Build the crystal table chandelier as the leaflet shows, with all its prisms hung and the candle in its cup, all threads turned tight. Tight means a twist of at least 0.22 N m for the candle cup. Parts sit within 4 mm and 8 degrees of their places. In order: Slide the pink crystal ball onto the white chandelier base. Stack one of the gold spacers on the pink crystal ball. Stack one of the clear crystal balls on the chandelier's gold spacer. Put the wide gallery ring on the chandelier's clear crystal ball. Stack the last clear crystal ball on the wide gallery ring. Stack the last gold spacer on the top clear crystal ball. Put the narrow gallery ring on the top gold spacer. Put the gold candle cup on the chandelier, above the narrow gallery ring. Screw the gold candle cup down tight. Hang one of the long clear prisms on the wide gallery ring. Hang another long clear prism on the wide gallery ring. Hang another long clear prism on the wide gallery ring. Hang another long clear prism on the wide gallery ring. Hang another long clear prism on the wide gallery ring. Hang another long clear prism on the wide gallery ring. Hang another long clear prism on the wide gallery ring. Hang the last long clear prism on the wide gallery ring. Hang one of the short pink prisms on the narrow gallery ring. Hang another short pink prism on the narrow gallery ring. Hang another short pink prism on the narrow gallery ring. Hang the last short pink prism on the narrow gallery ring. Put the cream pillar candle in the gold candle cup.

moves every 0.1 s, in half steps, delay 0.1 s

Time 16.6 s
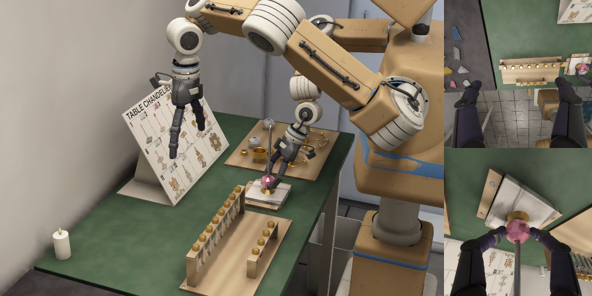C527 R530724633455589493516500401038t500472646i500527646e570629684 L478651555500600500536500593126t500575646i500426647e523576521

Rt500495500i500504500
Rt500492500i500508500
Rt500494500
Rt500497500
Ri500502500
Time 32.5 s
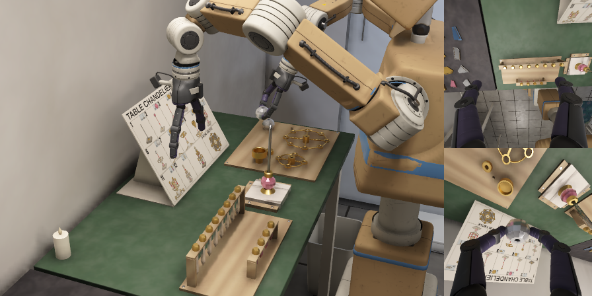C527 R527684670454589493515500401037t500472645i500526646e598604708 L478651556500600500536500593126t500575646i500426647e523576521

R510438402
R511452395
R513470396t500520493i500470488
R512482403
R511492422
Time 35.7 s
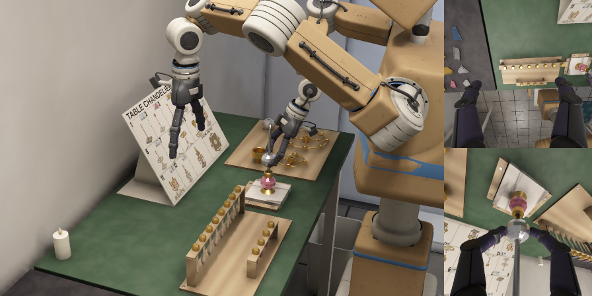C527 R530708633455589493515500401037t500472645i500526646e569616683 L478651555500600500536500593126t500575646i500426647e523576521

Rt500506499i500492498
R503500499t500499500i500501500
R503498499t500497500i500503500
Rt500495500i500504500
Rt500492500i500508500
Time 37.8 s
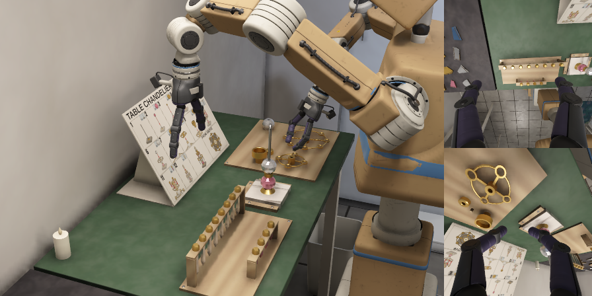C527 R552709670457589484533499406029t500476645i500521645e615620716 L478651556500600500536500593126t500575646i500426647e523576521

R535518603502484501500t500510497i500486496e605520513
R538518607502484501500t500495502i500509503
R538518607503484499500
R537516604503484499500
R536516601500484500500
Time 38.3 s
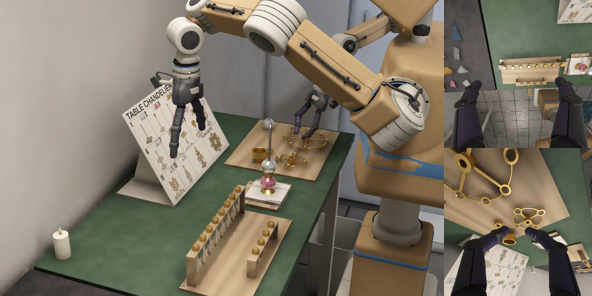C527 R561714698460589479547500412031t500475646i500523646e637623718 L478651556500600500536500593126t500575646i500426647e523577521

R535516599500484500500
R532514591503486499500
R525510569503488499500
R517506545
R510502521502496501500
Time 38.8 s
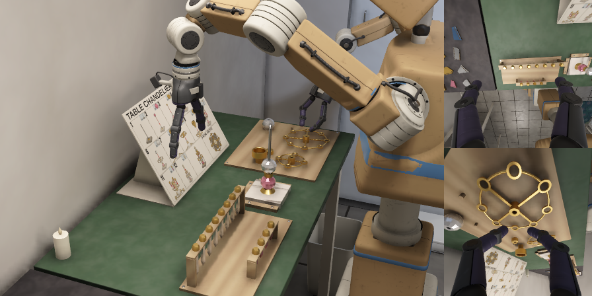C527 R568718719463589474557500418033t500475646i500525647e638624718 L478651556500600500536500593126t500575646i500426647e523577521

hold
hold
hold
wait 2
R498496495
hold
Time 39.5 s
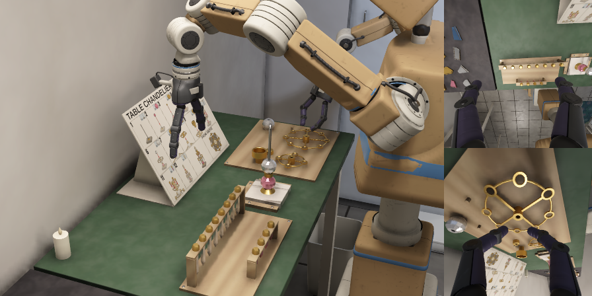C527 R568718720462589474557500418033t500475646i500525647e638624718 L478651556500600500536500593126t500575646i500426647e523577521

hold
hold
R502506496
R500520496
R498532495
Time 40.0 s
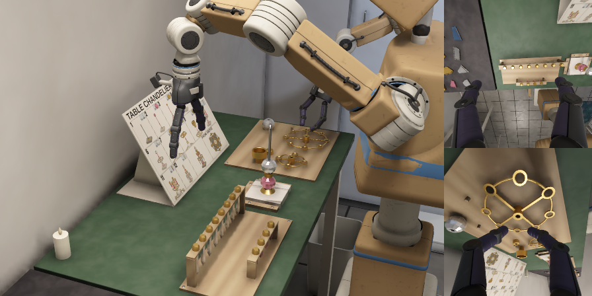C527 R568719720462589474557500418033t500475646i500525647e638625718 L478651556500600500536500593126t500575646i500426647e523577521

R498538495
R500534496
R502524496500500500500
R503510499
hold
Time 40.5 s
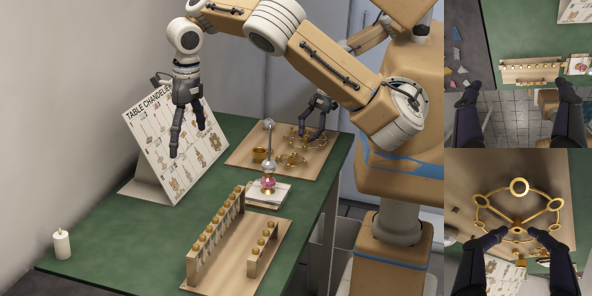C527 R568729719463589474558500418033t500475646i500525647e633628718 L478651556500600500536500593126t500575646i500426647e523577521

hold
Rt500506500i500494500
Rt500502499i500497499
Rt500510497i500485495
Rt500505500i500495500
Rt500502501
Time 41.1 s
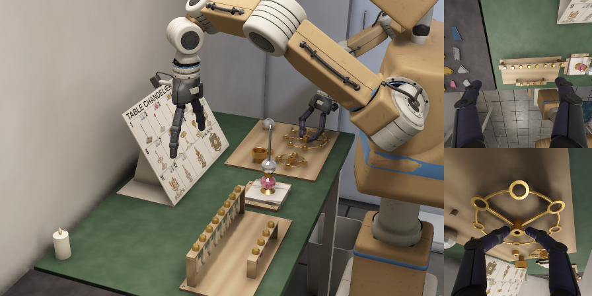C527 R568729720463589474557500418019t500481645i500516645e633628718 L478651556500600500536500593126t500575646i500426647e523577521

Rt500502499i500495499
Rt500511495i500481491
Rt500520491i500470484
R500494496t500520491
R500478496t500521491i500471485
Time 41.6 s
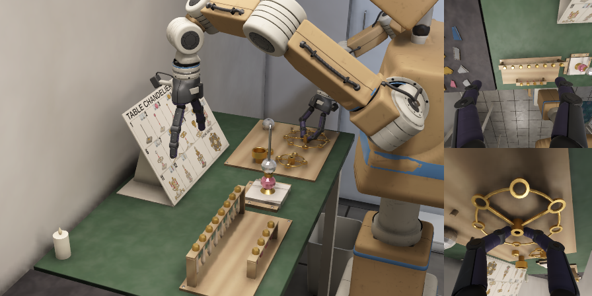C527 R568729720463589474557500418015t500483645i500514645e633628718 L478651556500600500536500593126t500575646i500426647e523577521

R500462496
R495444479500502500500
R486430461i500470484
R476422441500504500500
R471424429
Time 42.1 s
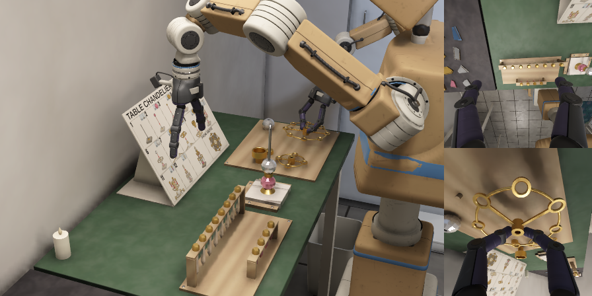C527 R566718716462589474557500418015t500483645i500515645e638625718 L478651556500600500536500593126t500575646i500426647e523577521

R469426424498504499500
R468424423498506499500
R469424424
R469424424500504500500
R469426424500504500500e453468499
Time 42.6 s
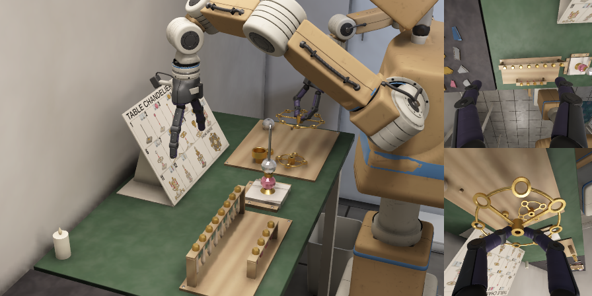C527 R558698696461589476553500415015t500483645i500515645e637620718 L478651556500600500536500593126t500575646i500426647e523577521

R468426423500504500500e448464500
R469424421498504499500e441460497
R470424422498504499500e436454490
R469424421498504499500
R469428419498504499500
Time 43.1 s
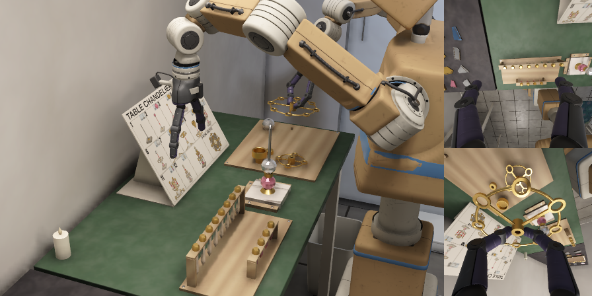C527 R549679677460589478549500413015t500483645i500515645e624610717 L478651556500600500536500593126t500575646i500426647e523576521

R467438416500506500500
R463452409500506500500
R460472403499506502500
R461492401497506501500e405468440
R462508404498506499500e407478437
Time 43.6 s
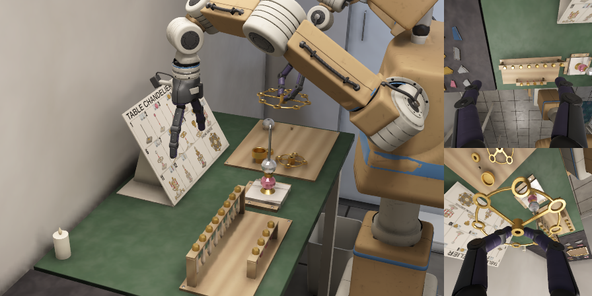C527 R539665654459589480545501411015t500483645i500515645e602597708 L478651556500600500536500593126t500575646i500426647e523576521

R466516413500504500500e416490437
R475514431499504502500
R484508456
R495502479
hold
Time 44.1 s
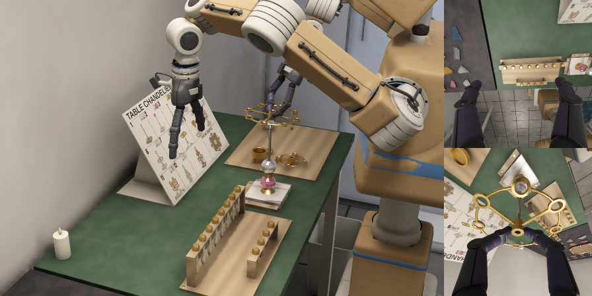C527 R530669633459589482541500409015t500483645i500515645e582594692 L478651555500600500536500593126t500575646i500426647e523576521

hold
hold
hold
R503498499
R504498500
R505498503
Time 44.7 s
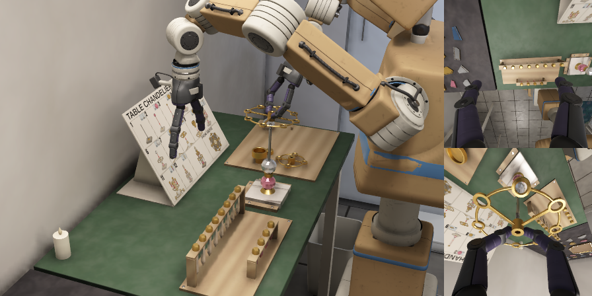C527 R531669633459589481541500409015t500483645i500515645e582594692 L478651555500600500536500593126t500575646i500426647e523576521

R504498502
hold
hold
R501500498502500496500
R499502497503498495500
R499504497503498495500
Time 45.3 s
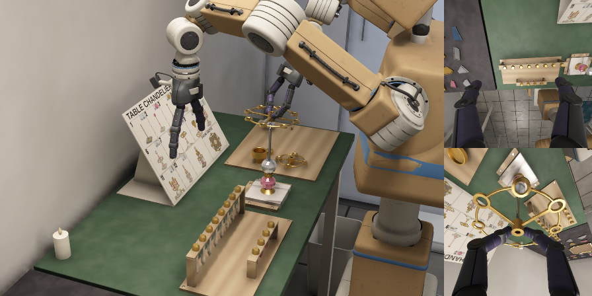C527 R530670633460590482541500409015t500483645i500515645e582594692 L478651555500600500536500593126t500575646i500426647e523576521

R499506497503498495500
R499508497503498495500
R501514498
R503522499
R504532500
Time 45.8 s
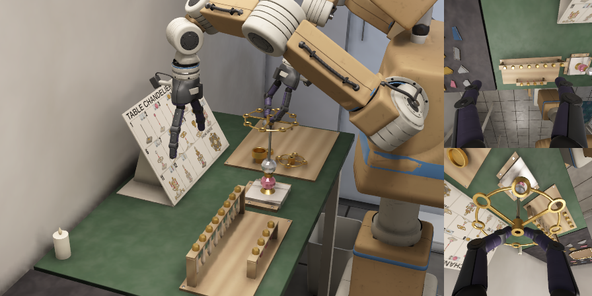C527 R530673633464592483542500409015t500483645i500515645e579596690 L478651555500600500536500593126t500575646i500426647e523576521

R504548500
R503562499
R503568499
R503568499e487546500
R503562499e489542499
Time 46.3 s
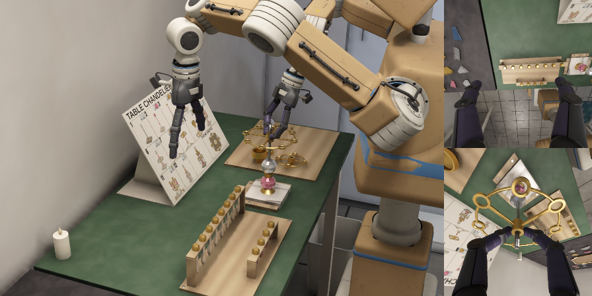C527 R530689633464592483543500409015t500483645i500515645e575607690 L478651555500600500536500593126t500575646i500426647e523576521

R504554500e490540497
R504538500
R503522499t500515494i500476489
R503512499t500505498i500492497
Rt500499500i500501500
